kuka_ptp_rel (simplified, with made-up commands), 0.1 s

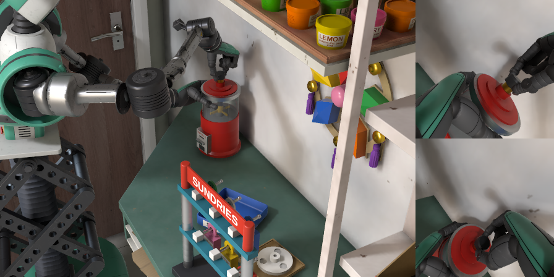R joints 104 36 -91 93 81 -60 28, 570 -40 268, 1 0 -100, 84 55 1, 12, tips 15 28 124, 15 67 126, 7 44 67, -10 40 60, -21 40 54. L joints 41 15 -66 101 -40 -77 161, 568 -40 190, 84 -51 -17, -52 -85 0, 96, tips 15 14 122, 21 -112 120, 4 -110 124, -12 -110 120, -29 -104 102. Torso joints 279. Base. Camera 72 -1568 1147, 24 79 -57, 96 -29 0

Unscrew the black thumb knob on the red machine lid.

R: PTP_REL {A1 -2.24, A2 -1.37, A3 2.96, A4 -4.72, A5 7.13, A6 -2.44, A7 -15.87}
R: GRIP(0.0)
R: SET_thumb({thumb_x -0.1, thumb_y 1.1, thumb_z -0.5})
R: SET_index({index_x 0.0, index_y -1.0, index_z -0.5})
R: SET_middle({middle_x 0.0, middle_y 0.0, middle_z -1.0})
L: GRIP(94.7)
